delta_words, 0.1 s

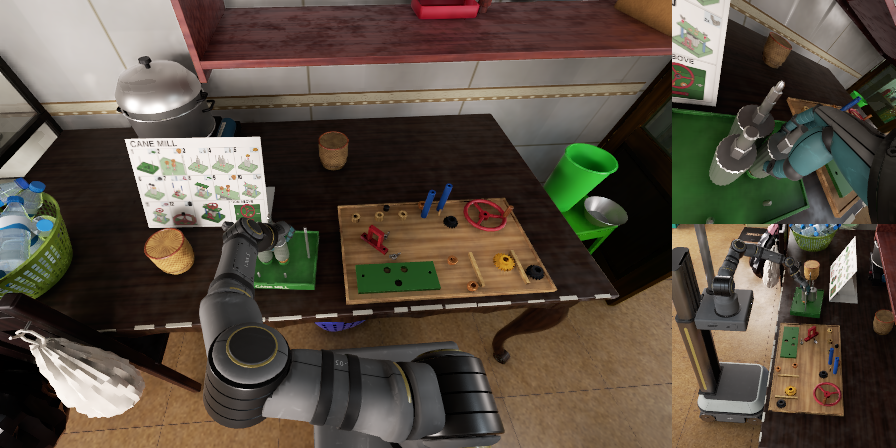R -159 675 462, -15 98 13, 65 0 76, 35, tips 12 14 105, 19 61 105, 3 62 106. Base. Camera 1542, 0 79 61, 100 0 0

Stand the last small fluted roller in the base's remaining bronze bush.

R down 6 close 15t503527493i499484496m500489497 B500500500
